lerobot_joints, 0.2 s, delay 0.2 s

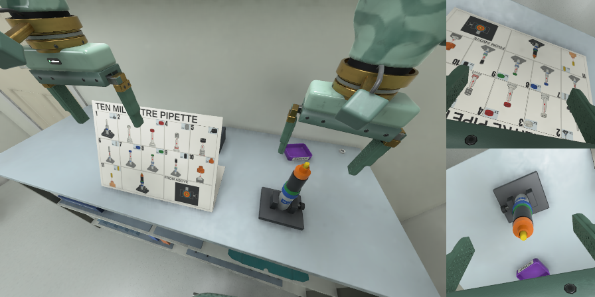R joints 129 40 -87 120 -102 119 -120, 387 -143 283, 0 0 -100, 32 95 0, 110. L joints 157 53 -119 113 164 -116 91, 414 261 320, 0 0 -100, 1 100 0, 110. Torso joints 248. Base. Camera 187 9 484, 71 7 -70, 10 -99 0
{"right_j1.pos": 128.9, "right_j2.pos": 40.4, "right_j3.pos": -87.4, "right_j4.pos": 120.0, "right_j5.pos": -102.0, "right_j6.pos": 118.9, "right_j7.pos": -120.0, "right_grip.pos": 100, "left_j1.pos": 157.4, "left_j2.pos": 53.0, "left_j3.pos": -119.4, "left_j4.pos": 113.3, "left_j5.pos": 163.7, "left_j6.pos": -115.8, "left_j7.pos": 91.2, "left_grip.pos": 100, "t1.pos": 247.6, "forward.pos": 0.0, "left.pos": 0.0, "turn_left.pos": 0.0}

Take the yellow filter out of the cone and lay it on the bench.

{"right_j1.pos": 126.4, "right_j2.pos": 41.3, "right_j3.pos": -89.4, "right_j4.pos": 117.3, "right_j5.pos": -105.5, "right_j6.pos": 118.3, "right_j7.pos": -106.9, "right_grip.pos": 24, "left_j1.pos": 157.4, "left_j2.pos": 53.0, "left_j3.pos": -119.4, "left_j4.pos": 113.3, "left_j5.pos": 163.8, "left_j6.pos": -115.9, "left_j7.pos": 91.3, "left_grip.pos": 100, "t1.pos": 247.6, "forward.pos": 0.0, "left.pos": 0.0, "turn_left.pos": 0.0}
